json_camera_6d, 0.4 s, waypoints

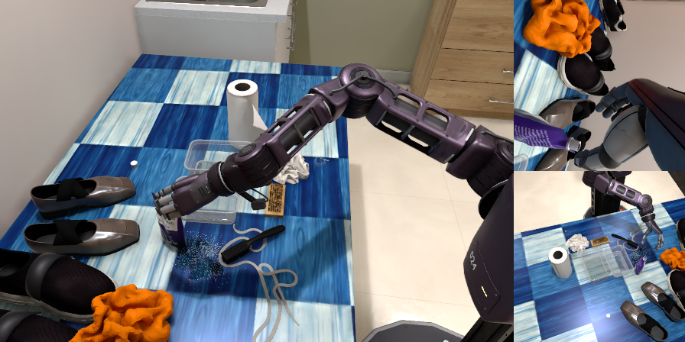R -158 64 801, -54 10 84, -71 48 -51, 54, tips 13 6 105, 17 72 105, 3 73 105, -11 73 102, -23 73 92. Camera 771, 0 -73 -68
{"arm": {"position": [-0.158, 0.064, 0.801], "rotation": [0.454, 0.870, 0.192, -0.709, 0.484, -0.513], "gripper": 0.054, "thumb": [0.013, 0.006, 0.105], "index": [0.017, 0.072, 0.105], "middle": [0.003, 0.073, 0.105], "ring": [-0.011, 0.073, 0.102], "little": [-0.023, 0.073, 0.092]}}

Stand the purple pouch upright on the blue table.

{"arm": {"position": [-0.157, 0.072, 0.811], "rotation": [0.450, 0.866, 0.216, -0.697, 0.492, -0.521], "gripper": 0.054, "thumb": [0.012, 0.006, 0.104], "index": [0.017, 0.072, 0.105], "middle": [0.004, 0.073, 0.105], "ring": [-0.011, 0.074, 0.102], "little": [-0.023, 0.074, 0.092]}}
